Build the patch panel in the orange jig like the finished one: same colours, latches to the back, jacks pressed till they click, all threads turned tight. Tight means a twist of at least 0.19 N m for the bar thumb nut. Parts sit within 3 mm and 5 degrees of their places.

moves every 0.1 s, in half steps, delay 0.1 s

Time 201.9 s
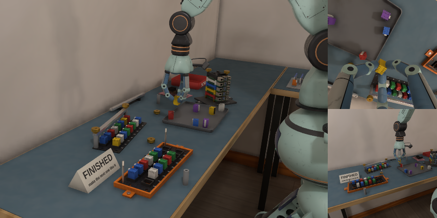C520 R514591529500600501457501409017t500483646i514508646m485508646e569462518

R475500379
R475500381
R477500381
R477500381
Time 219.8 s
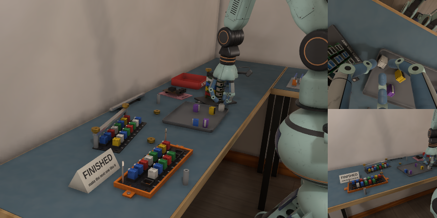C520 R562606577500600507449506414028t500478647i519511647m481511646e581463543

R500522500
R500516500t500505500i495498500m504498500
hold
R500504500t500505500i495498500m504498500
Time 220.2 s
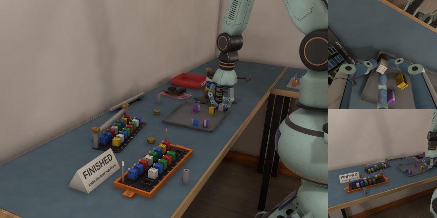C520 R562611577500600507449506414024t500480647i517510647m483510647e578467546

Rt500505500i495497500m504497500
Rt500501499i498499499m501499499
Rt500504498i494496497m506497497
Rt500507496i490494494m510494494
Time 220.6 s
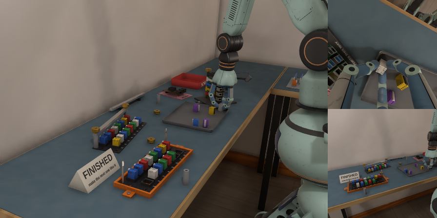C520 R562611577500600507449506414019t500483647i515509647m484509647e578467546

R500500500
R500496500t500508497
R500476500t500507497m509495496
R500450498
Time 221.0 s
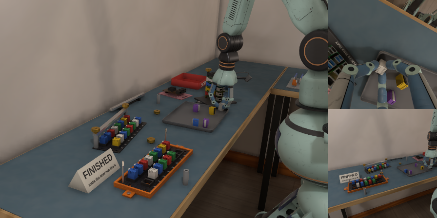C520 R562610577500600507449506414017t500484646i514508646m485508646e578467546

R497426492
R491414478
R477418450500498500500
R463432422
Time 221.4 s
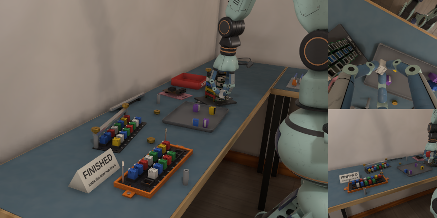C520 R561594573500600507449506414017t500484646i514508646m485508646e586458535

R453456402498498500500
R449478394498496500500
R448492387
R448500387496498499500
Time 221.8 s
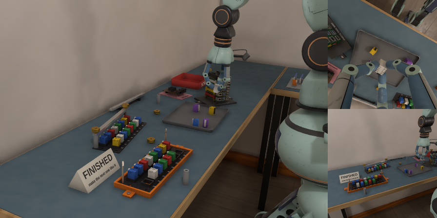C520 R551585552500600508451507413017t500484646i514508646m485508646e591451520

R450502388496498499500
R450502388
R448502387496496501500
R446502385
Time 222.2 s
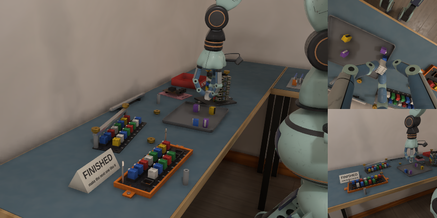C520 R540585529500600508452507413017t500484646i514508646m485508646e589451514

R448502387
R448504385498498500500
R448504385496496499500
R448504387m510496496
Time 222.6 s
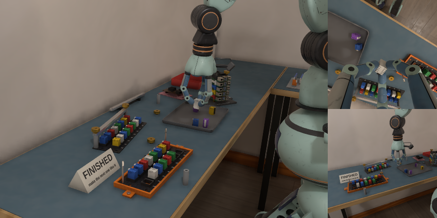C520 R529585505500600507454506411017t500484646i514508646m485508646e582453508

R450504388
R449508390498498502500
R452528396498496502500
R459552407
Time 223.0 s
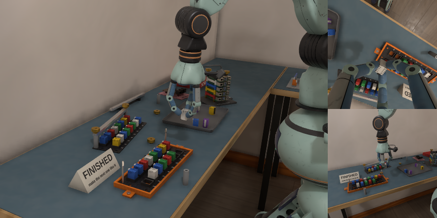C520 R518586481499600507455506411017t500484646i514508646m485509646e573458499

R472570441498498500500
R488578474
R497570492
R500554498
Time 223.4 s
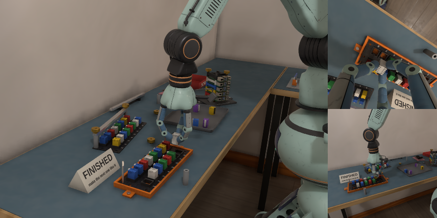C520 R513601471500600506457506410017t500484646i514508646m485509646e560467490

R500530500
R500510500
hold
hold
R500502500500498500500
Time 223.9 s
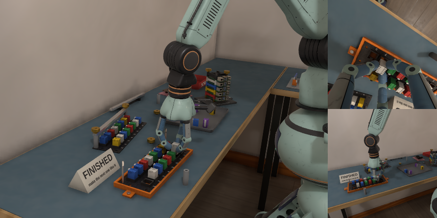C520 R513606470500600506457505410017t500484646i514508646m485509646e556471488

R500506500500496500500
R500512500
R500514500
R500514500
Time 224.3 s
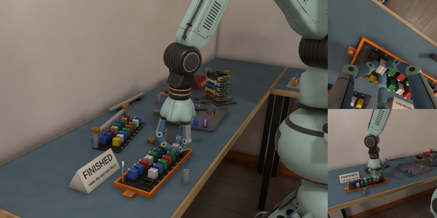C520 R513608470500600506458505409017t500484646i514508646m485509646e555472488

R500512500
hold
R500506500
hold
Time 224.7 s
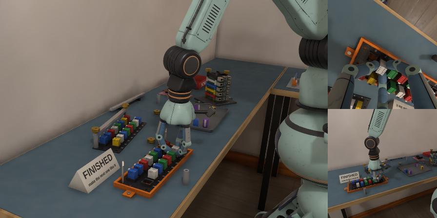C520 R513609470499600506458505409017t500484646i514508646m485509646e554473488

hold
R500504500t500503499i495498498m505497498
R500502500t500500501i499500500m501500500
Rt500498500i502501500m498501500
R500498500t500497500i503501500m497502500
R500484500
R500468500498500500500
R502472502494500499500t500498500i501501500
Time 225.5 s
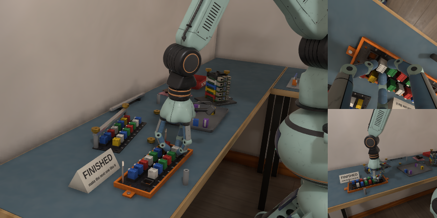C520 R513607470500600506458505409024t500481646i517510646m482511646e555472488

R501482506490502499500t500505500i496498500m504497500
R499494504492502499500t500505500
R498500502496502499500m504497500
Rt500505500i496497500m504497500
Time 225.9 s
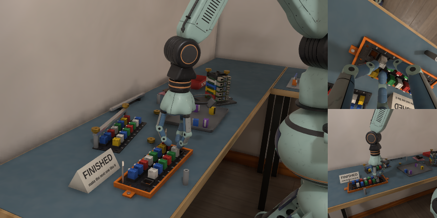C520 R513604471500600500457500410017t500485646i515508647m485509647e558469491

Rt500505500i496498500m504498500
Ri496498500m505498500
Rt500505500i495497500m505497500
R500502500t500505500i495497500m505497500
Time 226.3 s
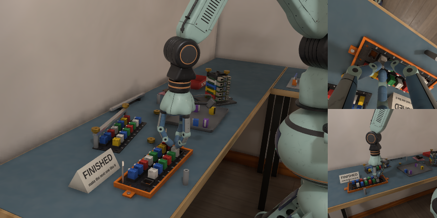C520 R513604471500600500457500410007t500490646i511506647m490506647e557469491

R500506500t500505500i495497500m505497500
R500516500t500504500i495497500m505497500
R500524500t500504498i494497497m506496497
R502526500t500508496i491495495m509495495
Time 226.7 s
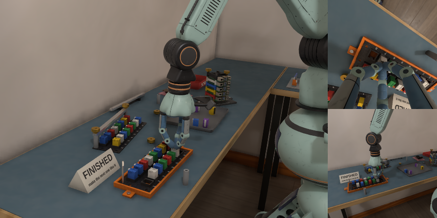C520 R513605471500600500457500410000t500492648i507503648m494504648e557470491

R500526500t500510495i489494494m511494494
Rt500512495i488494494m511494494
R502524500t500513494i488494493m512494493
Rt500513493i487493492m513493492
Rt500514492i486493491m514492491
R500518500
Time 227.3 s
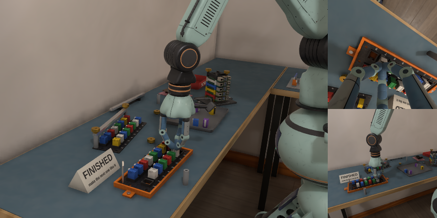C520 R513606471500600500457500410000t500492648i506503646m494503646e556471491

R500492500t500507496i492496495m508496495
R503462507500496500500t500495498i504503499m496503499
R515440538500492500500t500486499i512507500m488507500
R527442577500486500500t500486500i512508501m487507501
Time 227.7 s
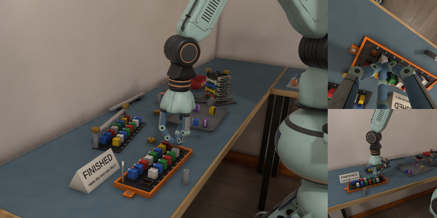C520 R513601472500600500459500409002t500490646i507504645m493504646e558469492

R533466604500484500500m490506501
R535488618500484500500i505503501
R537500619502484500500
R539500621502482500500
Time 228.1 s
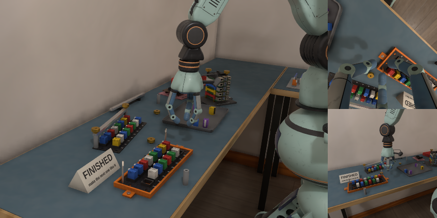C520 R521595495500600499469499405027t500478647i518511647m481511646e568461503

R539500619502482498500
R539502619502482498500
R533512604502484500500
R528524585502488500500
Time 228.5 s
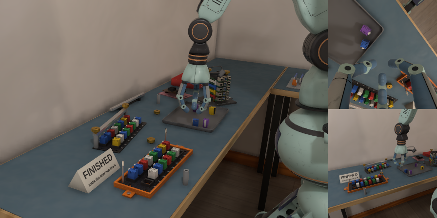C520 R529595520500600499482499402028t500478647i519511647m481511646e573458513

R518536557502490498500
R510540532502494498500
R502526512502496500500
hold
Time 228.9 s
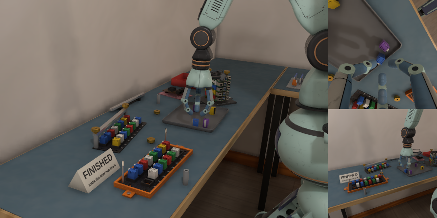C520 R533603531500600499489499401028t500478647i519511647m481511646e570461520

R502500500502500500500
hold
hold
R500514502500498500500
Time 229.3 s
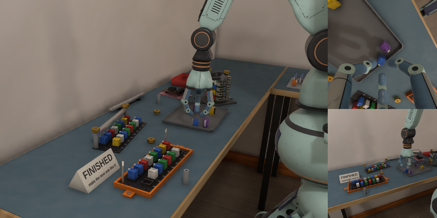C520 R533603531500600500489500401028t500478647i519511647m481511646e569462520

R500526502500496500500
R500530502
R500528500
R500524500
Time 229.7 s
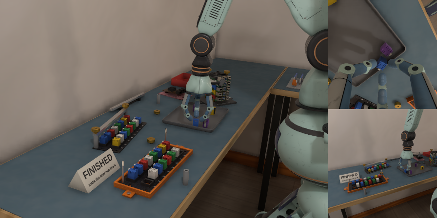C520 R533608531500600500491500400028t500478647i519511647m481511646e566464522

R500516500t500505500i495497500m504498500
hold
R500502500t500505500i495497500m504498500
Rt500505500i495497499m504498500
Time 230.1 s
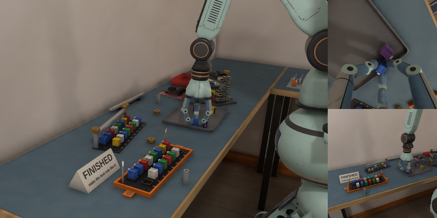C520 R533611531500600500491500400021t500482647i516509647m484510647e563467523

Rt500502499i496498498m502499499
Rt500505497i493496496m506496496
R500498500t500507496i489494494m510494494
R500476500i490494495
R500452498m509495496
